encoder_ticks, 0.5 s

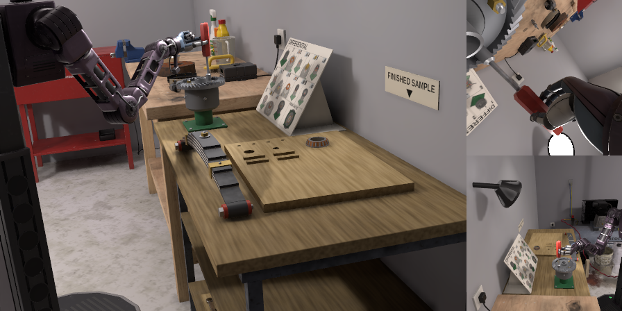R joints 28 -3 -16 102 -14 -35 -80, 648 -71 294, 87 -48 13, 49 87 -3, 21, tips 18 21 105, 21 55 106, 3 55 106, -9 37 47, -18 35 42. Torso joints 727. Base. Camera -659 -1612 514, 64 70 -31, 72 -69 -7
2361,2018,1864,3206,1893,1645,1136,21,18,21,105,21,55,106,3,55,106,-9,37,47,-18,35,42,727,0,0,2048

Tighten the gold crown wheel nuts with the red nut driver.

2396,2173,1777,3223,2023,1666,1220,6,23,72,66,16,30,94,4,30,93,-9,37,47,-18,36,42,727,0,0,2048
